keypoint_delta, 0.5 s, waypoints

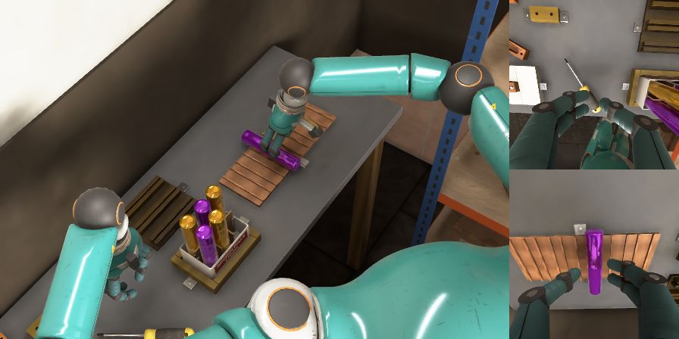R -14 1111 872, -17 98 14, -59 1 -81, 38, tips 0 -28 145, 12 27 147, -12 27 146. L -282 1032 504, 0 100 -1, 61 1 80, 13, tips 0 16 146, 12 -15 146, -12 -14 147. Base. Camera 1190, -5 81 58, 100 6 0

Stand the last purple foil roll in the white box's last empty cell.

R502538497494499500498499508t500500500i500500500m500500500 L500500500503500503497500496t500501501i500500500m500500500 B500500500
